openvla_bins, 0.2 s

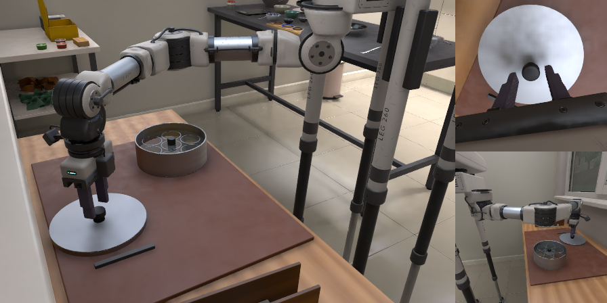R -262 105 796, -1 88 48, 20 -46 86, 45. Base. Camera 534, 1 -88 -48

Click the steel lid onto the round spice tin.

128 138 134 128 128 128 104 128 128 128
